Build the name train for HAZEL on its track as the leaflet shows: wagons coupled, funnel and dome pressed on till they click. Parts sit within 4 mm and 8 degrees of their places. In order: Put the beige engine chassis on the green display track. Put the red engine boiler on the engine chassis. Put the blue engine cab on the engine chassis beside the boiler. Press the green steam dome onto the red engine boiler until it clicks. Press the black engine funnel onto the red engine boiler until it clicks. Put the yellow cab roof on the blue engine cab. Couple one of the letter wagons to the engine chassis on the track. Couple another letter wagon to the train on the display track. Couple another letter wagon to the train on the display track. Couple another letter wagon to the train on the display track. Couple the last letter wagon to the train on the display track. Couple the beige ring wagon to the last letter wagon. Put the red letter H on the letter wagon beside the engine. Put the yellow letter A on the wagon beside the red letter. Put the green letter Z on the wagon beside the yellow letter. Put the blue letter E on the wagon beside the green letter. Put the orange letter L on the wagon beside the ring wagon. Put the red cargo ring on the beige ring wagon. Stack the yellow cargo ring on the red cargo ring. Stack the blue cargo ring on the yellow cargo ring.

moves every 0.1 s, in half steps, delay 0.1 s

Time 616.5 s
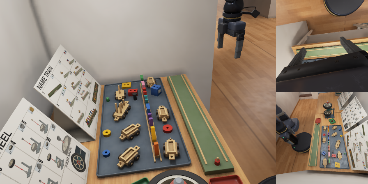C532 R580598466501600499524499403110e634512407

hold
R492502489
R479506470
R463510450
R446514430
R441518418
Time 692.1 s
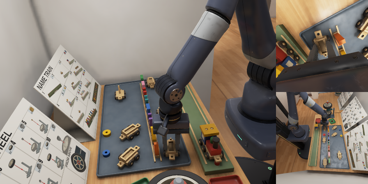C532 R511645387500600500400500508027e557517404

R501496501
R504478504
R514460512500498500500
R537456533500494500500
R564462555500490500500
R581472567500488500500
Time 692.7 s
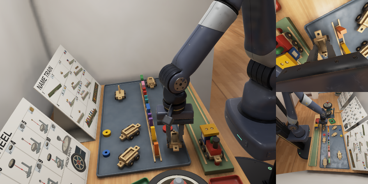C532 R518637393500600500400500504027e568511410

R586482567500488500500
R586492561501488499500
R581500550501490499500
R557510525501494499500
R537514504500496500500
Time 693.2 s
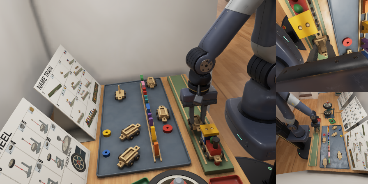C532 R539635407500600500400500495027e585506417

R517510498
hold
R500500500
hold
hold
hold
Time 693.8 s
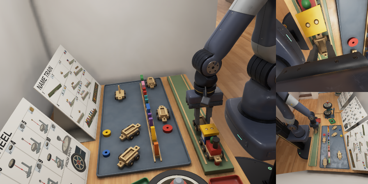C532 R541637406500600500400500494027e585506417

R501502501
R500504500
R500506500500502500500
R500508500
R501508501
R501508501
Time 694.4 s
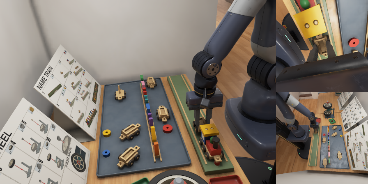C532 R541639406500600500400500495027e582507416

R499508501
R499508501
R500508500
R501508501
R501506501
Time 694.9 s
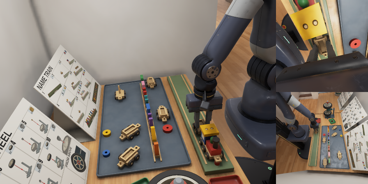C532 R541641406500600500400500495027e579507416

hold
R500500500
hold
hold
R500502500500500500510
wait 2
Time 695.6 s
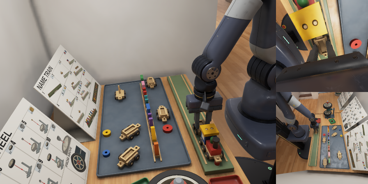C532 R541641406500600501400500495034e579508415

hold
R501488501
R501468501
R482458495500488500505
R454464486500468500500
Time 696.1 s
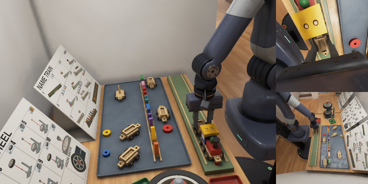C532 R541637406500600500400500494037e584506417

R435474479500450500500
R435482479500440500500
R438486482500436500500
R441488482500438500500
R441490482500438500500
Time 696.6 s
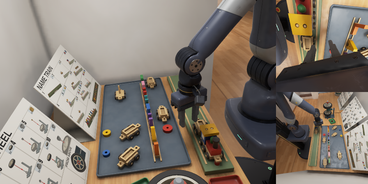C532 R524631401500600500416500446042e576508415

R440490480500436500500
R440492480501436501500
R440492480501436501500
R440494480500436500500
R440496480500436500500
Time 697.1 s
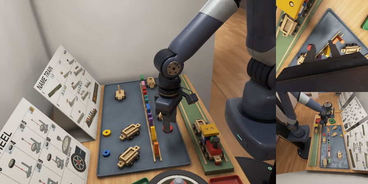C532 R508629395500600501461501408042e565512411

R440498480500436500500
R440500480499436501500
R441502482499436501500
R440506480501436501500
R441510482501436501500
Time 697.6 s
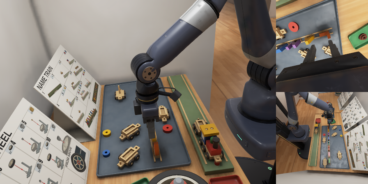C532 R489630389500600500526500403042e554519407

R444516482500438500500
R448524483500438500500
R455534485499442501500
R468538489499454501500
R482538495501472501500
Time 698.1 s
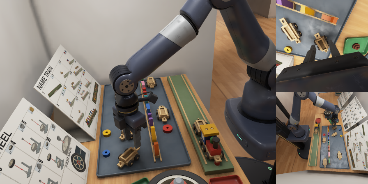C532 R476637385500600500571499430042e542528404

R493526498501488501500
R499510501
hold
hold
hold
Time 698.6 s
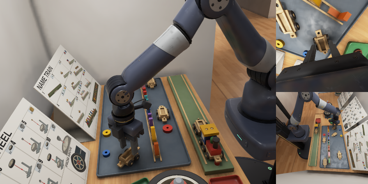C532 R475641384500600500575500434042e539530403

hold
hold
R503496500
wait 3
R500510503
R500520503
R499520501
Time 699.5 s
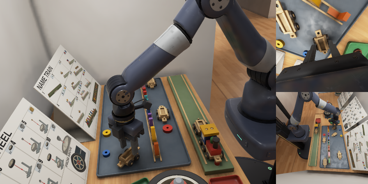C532 R475643385500600500575500434042e539531403

R500514500500500500476
R501508501
hold
hold
R501496501
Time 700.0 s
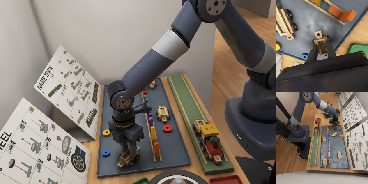C532 R475645384500600500575500434027e537532402

R501478501
R503456503499502501500
R514434512499518501500
R528424520500536500500
R543432531500552500500
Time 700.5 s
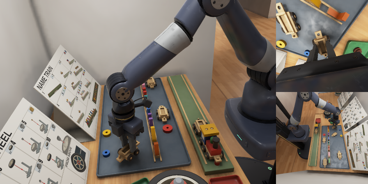C532 R477635386499600500568500427027e545525405

R551454539499560499500
R558470544499564499500
R561478547499566499500
R563484545500564500500
R561488547500564500500
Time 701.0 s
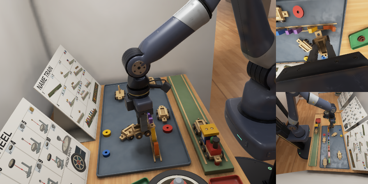C532 R491625397499600500517500402027e560515412

R563492545501564499500
R564496547500564497500
R563500545499564499500
R564502547500564500500
R564506544500564500500
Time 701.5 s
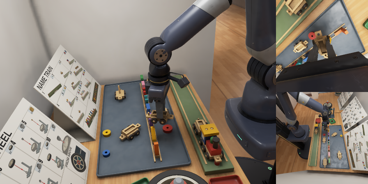C532 R508624409500600500458500409027e573509418

R564508544500564500500
R564510544500564500500
R564512544500564500500
R564518541500564500500
R563522537500564500500
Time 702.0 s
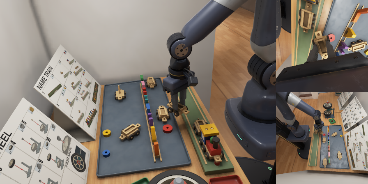C532 R527627421500600500411500454027e585506421

R562528532500560500500
R556532527501552499500
R541534514501534499500
R524530502500516500500
R510516499500506500500
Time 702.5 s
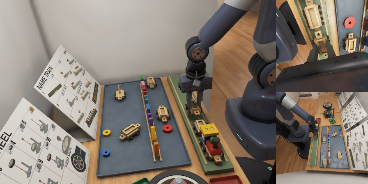C532 R540636426500600500400500492027e586506422

R504504499
R500500500
hold
hold
hold
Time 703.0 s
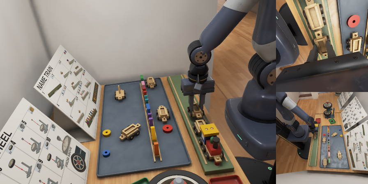C532 R540637426500600501400500493027e585506422

R500500500
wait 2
R499500501
R499504499
R497508497
R499508499
R500508500
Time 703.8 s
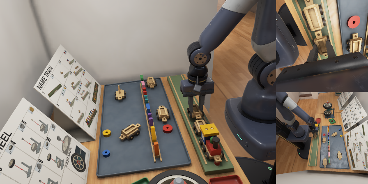C532 R540638426500600501400500493027e583507422

R501508501
R500508500
R500508500
R500510500
R501510501
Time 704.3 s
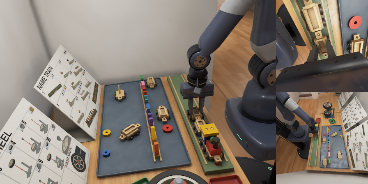C532 R540641425500600501400500493027e580507422

R500508500
hold
hold
R500502500499500501510
hold
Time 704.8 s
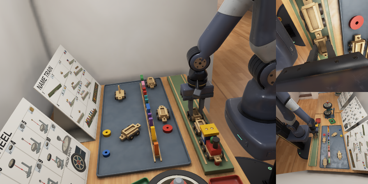C532 R540642425500600500400500493034e578507422

hold
hold
R501496501
R500478500
R493460498500496500505
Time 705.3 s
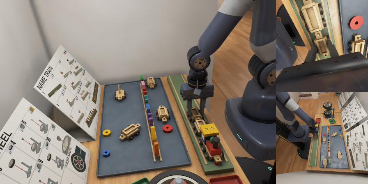C532 R540640425500600500400500493037e581507422

R466460496500476500500
R439470492501456499500
R428478489501442499500
R431482489500434500500
R435486490500434500500
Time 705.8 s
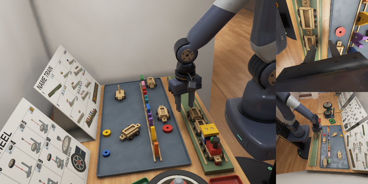C532 R525632423500600500412500453042e579507421

R435488490500436500500
R435490490500436500500
R435492490500434500500
R434492489500434500500
R434494489500434500500
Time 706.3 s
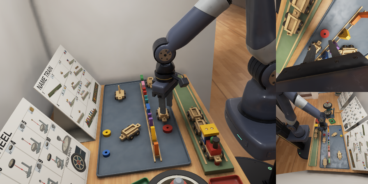C532 R507629420500600500455501411042e567511421

R435498490500434500500
R434500492500434503500
R434502492500434503500
R435506490500432500500
R437514489500434500500
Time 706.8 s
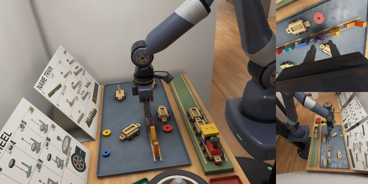C532 R489630418500600500515500401042e554517419

R438520490500434500500
R445530492501436501500
R456538492501444501500
R473538495499462501500
R489534500499480501500
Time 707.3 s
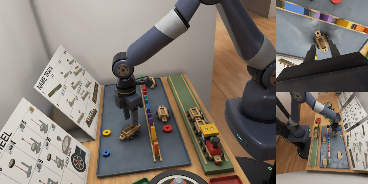C532 R476638415500600500563500422042e541526418

R497520503
R500506500501498501500
hold
R503498500
hold
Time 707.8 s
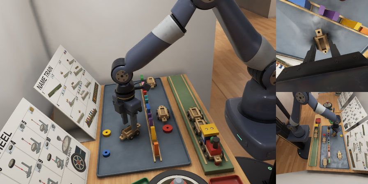C532 R475641415500600500566500425042e540527418

hold
hold
R504498502
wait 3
R501508501
R501516501
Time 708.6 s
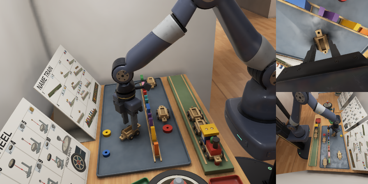C532 R476642415500600500566501425042e540527418

R501520501
R501516501500500500475
R501508501
hold
hold
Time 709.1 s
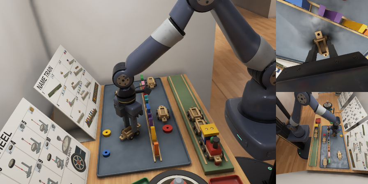C532 R476645415500600500566500425028e538529418

R501496501
R503476500500502500500
R504454502500508500500
R513434507499528501500
R524424516499548501500
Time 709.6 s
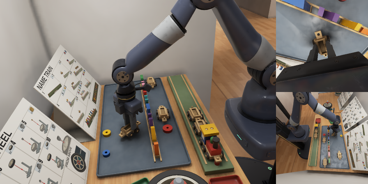C532 R476639416500600500562500421027e543525418

R539430523499560499500
R550444529499566499500
R560462534500566500500
R566474537500564500500
R568484540499564499500
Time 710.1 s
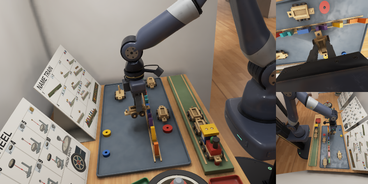C532 R489624423499600500509500400027e559514422

R570492541499566499500
R570500541500566500500
R570506538500566500500
R570510538500566500500
R570512538500566500500
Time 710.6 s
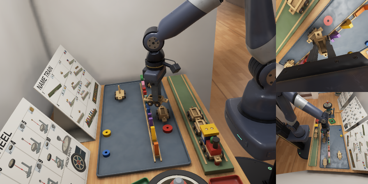C532 R507624433499600500449500414027e572509425

R571516537500566497500
R570520535499566499500
R569524534500566500500
R570526533500564500500
R566528528501560499500
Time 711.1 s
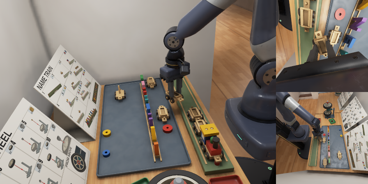C532 R526629443500600500409500459027e581507427

R563530523501554499500
R548528510500536500500
R531524498500518500500
R516514496
hold
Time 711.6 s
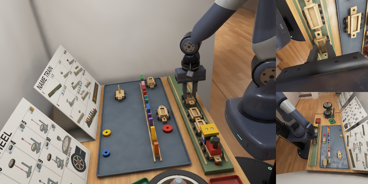C532 R539636446500600500400500493027e582507428

hold
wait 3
R499500499
R499502499
hold
hold
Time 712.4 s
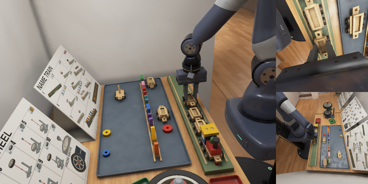C532 R539637445500600500400500493027e581507428

hold
R500500500500502500500
R499504499
R499506499500502500500
R500508500500502500500
R500508500
R500508500
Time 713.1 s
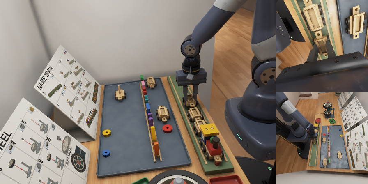C532 R538638445500600500400500495027e579508429

R500508500
R501510501
R501510501
R500508500
R500506500
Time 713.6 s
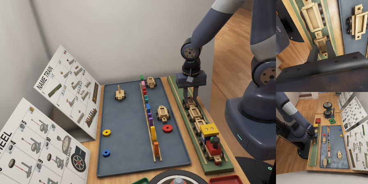C532 R538641445500600500400500495027e577508430

R500502500
hold
hold
R500500500500500500510
hold
hold
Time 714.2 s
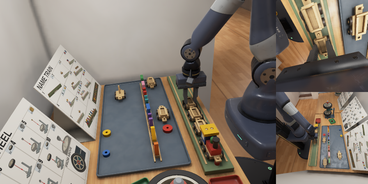C532 R538641445500600500400500495037e576508430

hold
R499492501500500500505
R494476500
R475470494
R444474487
